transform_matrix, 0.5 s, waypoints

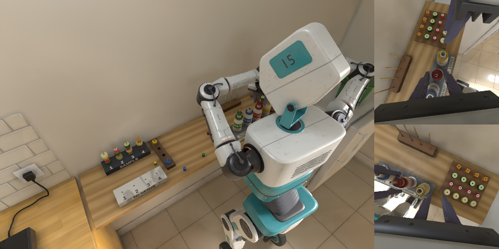R 421 -319 143, 13 5 -99, 37 -93 0, 35. L 402 -181 133, 20 -32 -93, -85 -52 0, 45. Base. Camera -282 566 921, 65 -28 -71, -43 -90 -4
right matrix: 0.918 0.373 0.134 0.421 0.370 -0.928 0.049 -0.319 0.143 0.005 -0.990 0.143; gripper: 0.035
left matrix: 0.485 -0.852 0.197 0.402 -0.791 -0.524 -0.317 -0.181 0.374 -0.002 -0.928 0.133; gripper: 0.045
base: 0.000 0.000 0.000

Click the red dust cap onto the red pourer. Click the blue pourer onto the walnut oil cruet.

right matrix: 0.918 0.373 0.134 0.431 0.370 -0.928 0.049 -0.283 0.143 0.005 -0.990 0.146
left matrix: 0.565 -0.803 0.190 0.399 -0.750 -0.596 -0.287 -0.124 0.343 0.020 -0.939 0.170
